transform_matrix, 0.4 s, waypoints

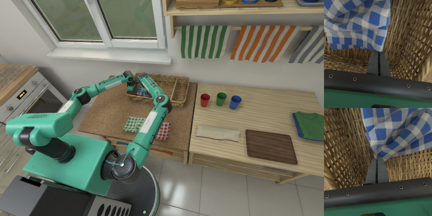R 759 -83 52, 5 0 -100, 100 0 5, 2. L 757 41 53, 5 0 -100, -100 0 -5, 2. Base. Camera -34 -526 1038, 55 23 -80, 25 -96 -11
right matrix: 0.004 0.999 0.052 0.759 1.000 -0.005 0.003 -0.083 0.003 0.052 -0.999 0.052; gripper: 0.002
left matrix: -0.003 -0.999 0.051 0.757 -1.000 0.003 -0.005 0.041 0.005 -0.051 -0.999 0.053; gripper: 0.002
base: 0.000 0.000 0.000

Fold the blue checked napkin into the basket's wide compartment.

right matrix: 0.004 1.000 0.007 0.749 1.000 -0.004 0.000 -0.084 0.000 0.007 -1.000 0.046; gripper: 0.003
left matrix: -0.002 -1.000 0.006 0.747 -1.000 0.002 -0.006 0.041 0.006 -0.006 -1.000 0.045; gripper: 0.003
